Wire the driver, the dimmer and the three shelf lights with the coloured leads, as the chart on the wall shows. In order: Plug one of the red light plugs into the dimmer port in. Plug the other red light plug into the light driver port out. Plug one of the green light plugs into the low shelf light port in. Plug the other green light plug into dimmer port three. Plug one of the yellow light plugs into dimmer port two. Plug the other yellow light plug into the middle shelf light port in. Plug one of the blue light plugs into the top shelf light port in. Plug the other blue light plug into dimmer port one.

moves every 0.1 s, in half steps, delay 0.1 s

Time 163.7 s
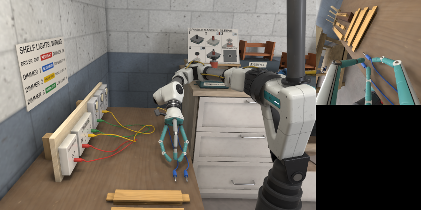C520 R519622433500567426501574567026t500480699i517510700m483510700e554564568

R502528453
R501528464
R502524476
R502520486
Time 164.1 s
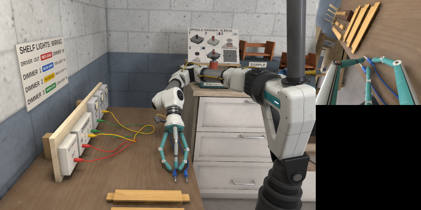C520 R519626427500567426501574567026t500480699i517510700m483510700e548566563

R503512490
hold
R502504496
hold
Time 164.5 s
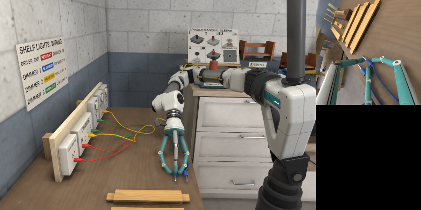C520 R519628426500567426501574567025t500480699i517509699m484509699e548567563

Rm499501500
Rm499502500
hold
Ri501503501m499503501
Rt500502500i499501501m502501501
Rt500504501i496499501m504500501
Rt500504500m504499500
Rt500505500i496499500m504499500
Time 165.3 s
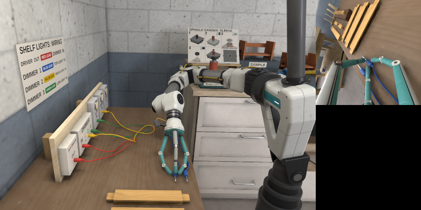C520 R519628426500567426501574567020t500483700i514507700m486507699e548567562

Rt500504498i495498498m506498498
Rt500505498i493497497m508497497
Rt500504499i492497498m508497498
Ri493498498
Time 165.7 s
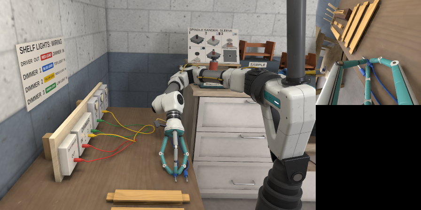C520 R519629426500567426501574567011t500489698i512504699m488505698e548567562

Rt500502500
hold
Rt500501500i494499498m506498498
R502496499t500500499m505499498
R502494499t500499500i495500499
